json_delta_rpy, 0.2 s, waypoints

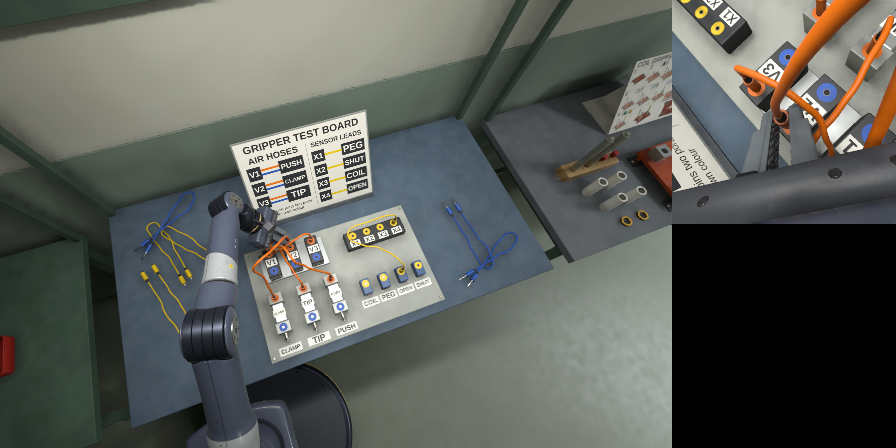R 577 -255 126, -31 -55 -78, -87 50 0, 13. Base. Camera 210 -249 1086, 35 -16 -92, -34 -94 3

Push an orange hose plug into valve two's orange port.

{"arm": {"position": {"x": 0.0, "y": 0.2, "z": 0.1}, "rotation": {"roll": 0.0, "pitch": 0.1, "yaw": 0.0}, "grip": 0.00}}
